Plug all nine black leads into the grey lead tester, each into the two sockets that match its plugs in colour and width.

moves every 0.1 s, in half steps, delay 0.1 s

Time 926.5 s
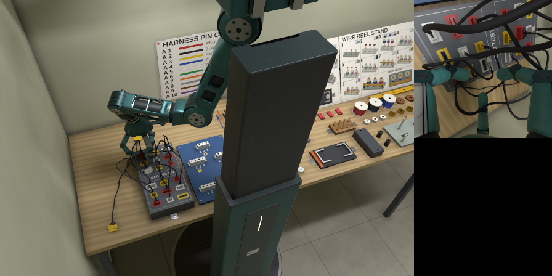C548 R441762460511592462457470415050t500467638i529517638m471516638e492700455

hold
hold
hold
hold
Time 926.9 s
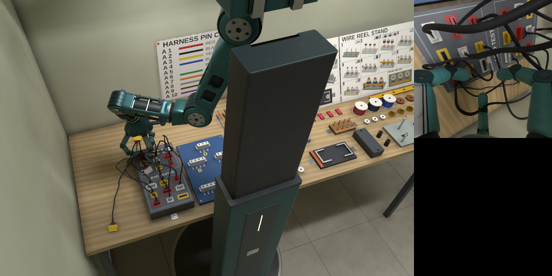C548 R441762460511592462457469415050t500467638i529517638m471516638e492700455

hold
hold
hold
hold
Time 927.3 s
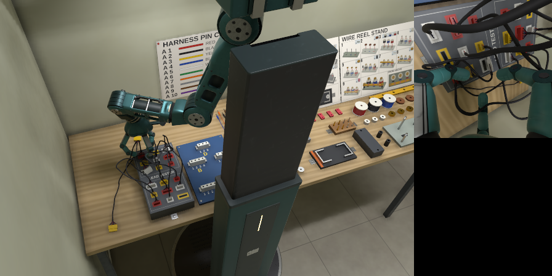C548 R441762460511592462457469415050t500467638i529517638m471516638e492700455

hold
hold
hold
hold
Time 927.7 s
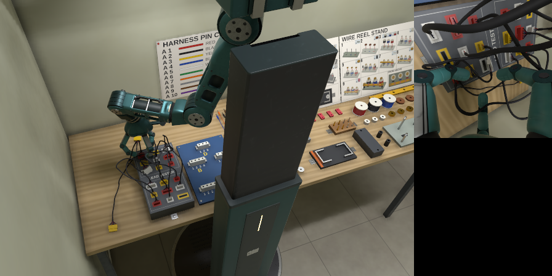C548 R441762460511592462457469415050t500467638i529517638m471516638e492700455

R502498490506494501500
R504498478512488500500
R505500472516486499500
R507502471519484497500
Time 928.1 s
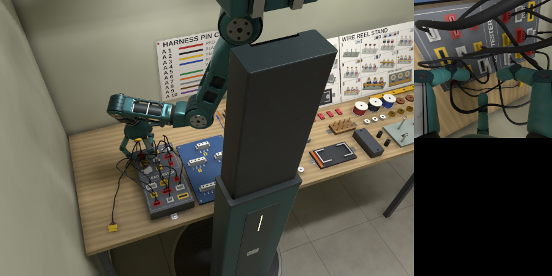C548 R441762458513594468463475411050t500467638i529517638m471516638e493700453

R509502471519482497500
R509504473518482499500
R510506477516486501500
R510506479514490501500
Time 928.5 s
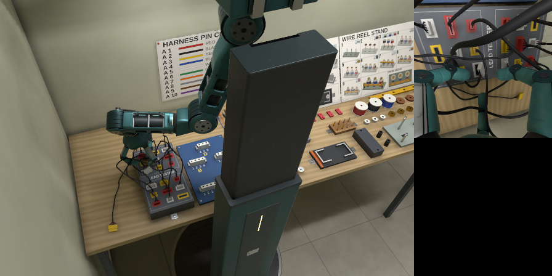C548 R443763452517597484474488404050t500467638i529517638m471516638e494701449

R509508485513494498500
R506508491509498498500
R503506496504500499500
R500502498
